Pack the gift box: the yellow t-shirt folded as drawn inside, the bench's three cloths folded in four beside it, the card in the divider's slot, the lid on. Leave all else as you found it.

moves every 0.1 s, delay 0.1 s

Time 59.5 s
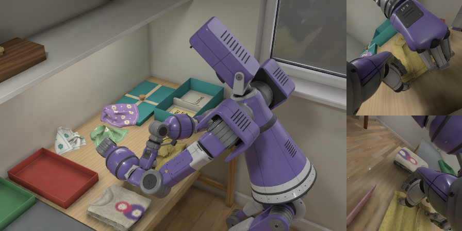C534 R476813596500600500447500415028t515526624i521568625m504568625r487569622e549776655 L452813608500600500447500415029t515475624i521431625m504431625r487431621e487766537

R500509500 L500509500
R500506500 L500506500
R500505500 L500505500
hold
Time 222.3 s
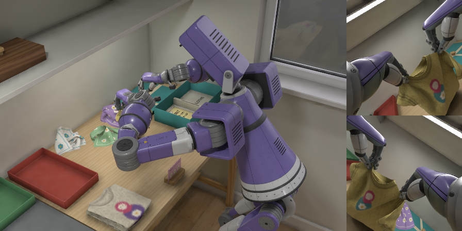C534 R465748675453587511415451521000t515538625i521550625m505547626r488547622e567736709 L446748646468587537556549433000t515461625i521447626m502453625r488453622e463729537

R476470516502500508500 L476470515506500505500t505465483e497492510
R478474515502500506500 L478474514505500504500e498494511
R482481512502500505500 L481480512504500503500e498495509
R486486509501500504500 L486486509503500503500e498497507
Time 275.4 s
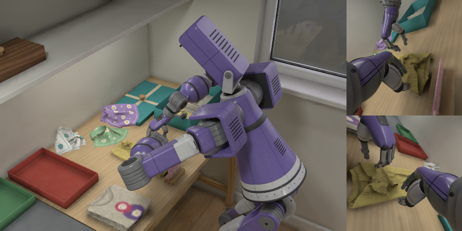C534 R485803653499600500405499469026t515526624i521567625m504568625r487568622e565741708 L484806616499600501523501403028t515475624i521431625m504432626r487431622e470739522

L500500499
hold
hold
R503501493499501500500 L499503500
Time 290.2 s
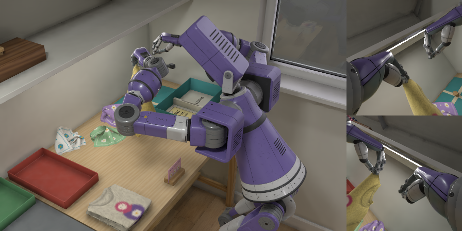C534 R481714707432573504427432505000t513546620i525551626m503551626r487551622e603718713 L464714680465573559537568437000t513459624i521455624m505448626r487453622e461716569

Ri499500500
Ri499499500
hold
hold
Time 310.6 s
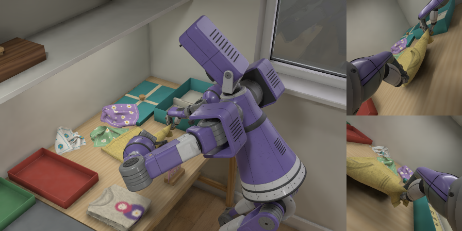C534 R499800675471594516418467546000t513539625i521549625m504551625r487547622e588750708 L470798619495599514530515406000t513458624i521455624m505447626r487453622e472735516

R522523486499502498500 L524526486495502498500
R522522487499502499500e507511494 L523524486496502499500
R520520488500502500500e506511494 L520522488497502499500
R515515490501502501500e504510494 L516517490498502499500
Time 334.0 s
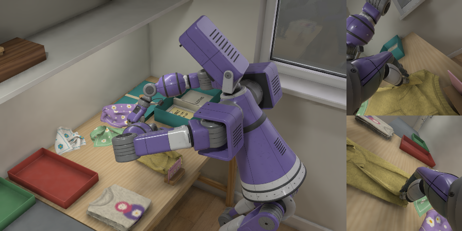C534 R458809678500600499426500432000t515539625i521551626m505550625r488547622e544743695 L495802640509598517455519413000t516461625i522448626m503453626r487453622e462731545

R495507495 L489515487503502498500
R496507496 L491515489503502499500
R498507496 L493513492
R499505498 L495509494501501499500
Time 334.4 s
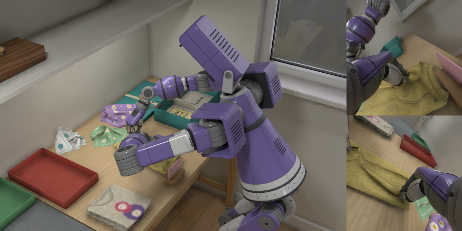C534 R456812675500600499426500432000t515539625i521551626m505550625r488547622e542745693 L490809633512597522452525416000t516461625i522448626m503452626r487453622e465739537

L497505497
hold
hold
hold
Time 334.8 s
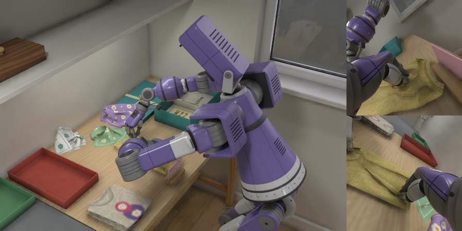C534 R455813675500600499426500432000t515539625i521551626m505550625r488547622e542745692 L489812632513597523452526416000t516461625i522448626m503452626r487453622e466742535

Rt504531485i498483492m500493496r500502500 Lt503469485i497519491m502507495r500498500
Rt502513494i500500499m499504499r499511501 Lt501487494i499504498m501494499r500493500
Rt500491499i500515500m500517500r499520501 Lt499509499i499487499m501480501r500482501
Rt500482500i499519499m500515500r500521500 Lt499517499i499482499m501482500r500482500
Rt500478501i499519499m500517501 Lt499521500i499481499m502486499
Rt500488501i499510500m500509501 Lt500512500i499489499m501492499r500491499
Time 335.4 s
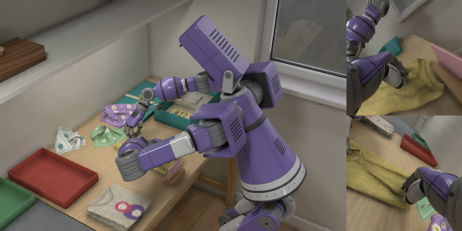C534 R455813675500600500426500432015t515533624i521562625m504563625r487565623e542745692 L489812632513597522452526416015t515467624i521438625m503436626r487438622e466741535

Rt500497500i500503500m500505500 Lt500504500i500497500r500494500
Ri500499500 Lt500499500
hold
Li500501500
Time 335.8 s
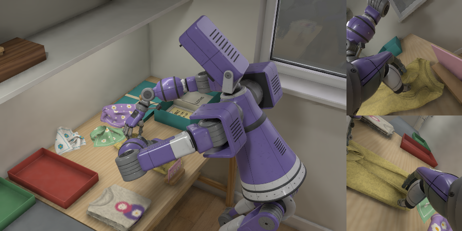C534 R455813675500600499426500432035t515522624i521572625m504572625r487572622e542745692 L489812632513597522452526416035t515478624i521428625m504428625r487429622e466741535

R499501499 L500501500500500501500
R498501497 L499502499499500501500
R496502495 L498502498497500501500
R495502494 L497503496496500502500
R494502494 L497503496496500503500e496490505
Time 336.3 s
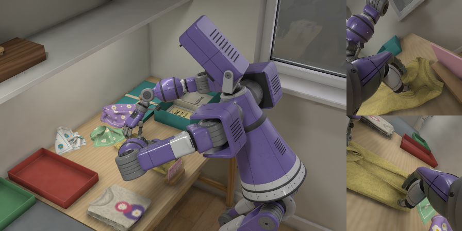C534 R454814674500600499426500432035t515522624i521572625m504572625r487572622e541746691 L488812631512597521451524416034t515478624i521429625m504428625r487428622e466741536

R495502494 L497502496496500503500
R495501494 L497501496495500503500
R496501495 L497501496495500503500
R497500496 L497500496495500502500
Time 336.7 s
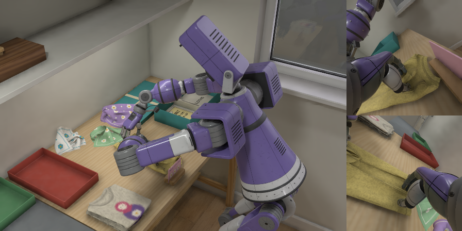C534 R452815671500600499426500432035t515522624i521572625m504572625r487572622e539746689 L487813629508599515451517415034t515478624i521429625m504428625r487428622e464737537

R498500497 L496500496495500502500
R499496498501501500500 L496497497495499503500
R500489499500503500500e502490507 L496490497495498503500
R500483500500505500500 L496483497495496503500t500498500i500501500r500504500
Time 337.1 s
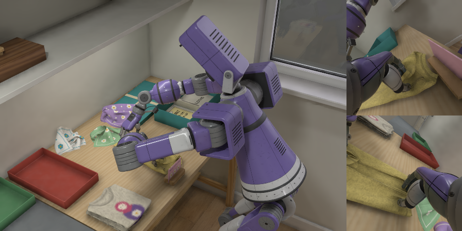C534 R451815670500600500426500432035t515522624i521572625m504572625r487572622e538746688 L485813628505600508450510414034t515478624i521429625m504428625r487428622e463733539

R501479500500506500500 L495478497495495503500t501494499i500503499m500501500r500505500
R501481500500507500500 L493480498496493502500t500500501i500500501m500500501r500499500e498480499
R501486502500510500500 L490484499498489501500t500502501i500499501
R503493504500512499500 L486489500499486500500
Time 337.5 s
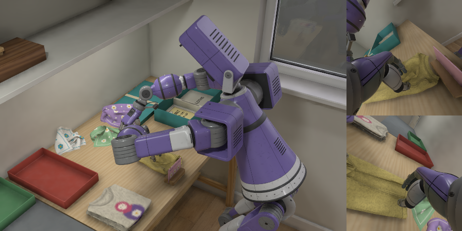C534 R451807670500600500422500438035t515522624i521572625m504572625r487572622e540740693 L483806626500600502455502410030t515474624i521430625m504429625r487432622e462726539

R504494506500513500500 L480491501499484500500
R505495508499513500500 L476492504500484500500
R506495510499514500500 L472492506500484500500
R507497511500514500500e509488510 L471494507500484500500
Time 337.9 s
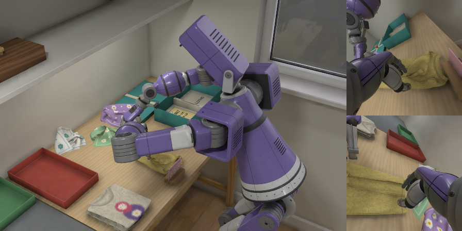C534 R453804672500600500411500454035t515522624i521572625m504572625r487572622e544737697 L475801627500600500477500403034t515477625i521429626m504428626r487428622e462723536

R507497510500513500500 L470495509500484500500
R506498510500513500500 L469496511500483501500
R505498509500513500500 L470497513500483501500e497498512
R505499508500514500500 L472498515500483500500
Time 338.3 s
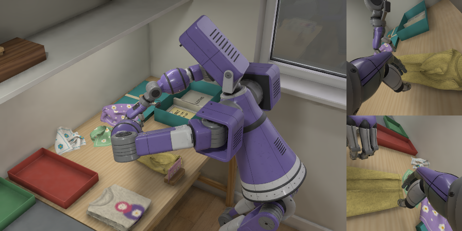C534 R456802676500600500404500472035t515522624i521572625m504572625r487572622e548732701 L463799630500600500501500400034t515477625i521429626m504428626r487428622e462722537

R504500506500515500500 L474500517500484500500
R502500506500515500500 L476501519500484501500
R502501505500515500500 L478503522500484501500
R502501504500515500500e500499500 L479505526501484500500
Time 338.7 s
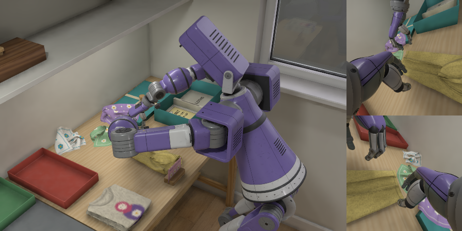C534 R457802680500600500400500493035t515522624i521572625m504572625r487572622e550732703 L452799637500600500524500403034t515477625i521429626m504428626r487428622e461723544

R501501505500516500500 L478506529501484501500
R500501504500515500500 L480507530500484501500
R500502503500513500500 L482508529500486501500
R500502502500511500500 L485507526500488501500
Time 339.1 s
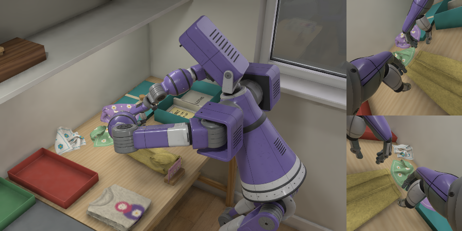C534 R458803681500600500401500515035t515522624i521572625m504572625r487572622e550732703 L443801648500600500546500411034t515477625i521429626m504428626r487428622e460727556

R500502501500508500500 L489506520500491500500e504504525
R500502501500505500500 L493504513500494500500
L497501506
hold
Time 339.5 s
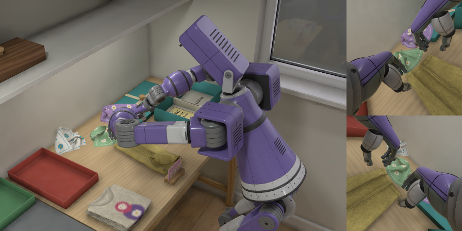C534 R458803682499600499404500527035t515522624i521572625m504572625r487572622e549733702 L438803657501600500558500419034t515477625i521429626m504428626r487428622e462729567

hold
L500500500
R497502500500499499500 L498502502
R492505499500497497500 L496506506498500499500
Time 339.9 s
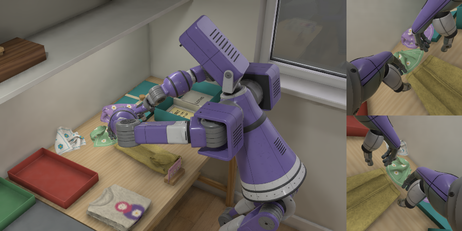C534 R458803682500600499404500527035t515522624i521572625m504572625r487572622e549733702 L438803657500600500558500419034t515477625i521429626m504428626r487428622e462730567

R486511498499494495500 L494511510496500498500
R482515498499490494500 L492516512495500497500
R484518498499490495500 L493518510496500497500
R490517499499494497500 L496517507497500498500
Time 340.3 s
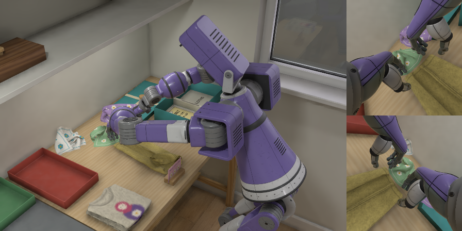C534 R453807682506600499402506519035t515522624i521572625m504572625r487572622e543734697 L435808661503600495558494419034t515477625i521429626m504428626r487428622e464732574

R496516500 L498516503
R499514500 L499515501
R500513500 L500513500
R499510500 L500509500
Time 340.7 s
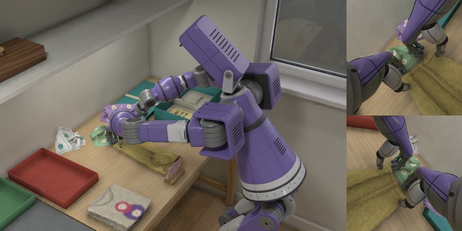C534 R450814681509600498401509514035t515522624i521572625m504572625r487572622e539738693 L434814662505600492558491419034t515477625i521429626m504428626r487428622e466737580

R499505500 L499505500
Li500499500
L500504499
Li500498500m499500500
